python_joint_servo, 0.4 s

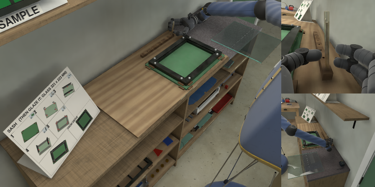R joints 48 59 -66 44 -34 79 115, 840 -627 70, 43 90 -8, 90 -42 11, 24, tips 0 -24 159, 15 23 160, -15 22 160. Torso joints 806. Base. Camera 163 823 1124, 37 -58 -73, -84 -54 0
arm.servo_j([0.837, 1.022, -1.160, 0.773, -0.598, 1.380, 2.001])
arm.gripper.move(0.024)
arm.move_thumb(0.000, -0.024, 0.159)
arm.move_index(0.015, 0.023, 0.160)
arm.move_middle(-0.015, 0.022, 0.160)
torso.move(0.806)
base.move(0.000, 0.000, 0.000)

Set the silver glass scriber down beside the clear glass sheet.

arm.servo_j([0.833, 1.027, -1.158, 0.775, -0.599, 1.382, 2.000])
arm.move_middle(-0.015, 0.022, 0.159)
